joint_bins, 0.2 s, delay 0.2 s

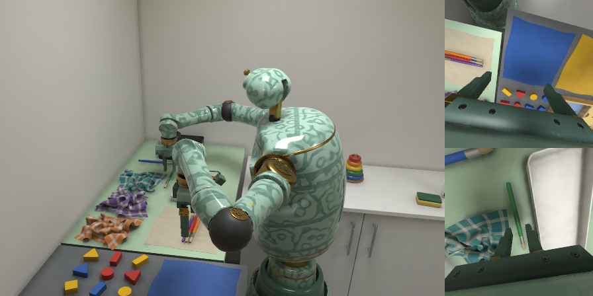R joints 93 49 -86 91 -129 104 96, 556 -291 56, 0 0 -100, -100 -5 0, 28. L joints 130 79 -96 142 -112 121 -156, 329 296 203, 0 0 -100, -1 100 0, 110. Torso joints 227. Base. Camera 110 1235 857, 13 -91 -40, -99 -15 3

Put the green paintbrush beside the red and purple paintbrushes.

128 128 128 128 128 128 128 65 128 128 128 128 128 128 128 255 128 128 128 128
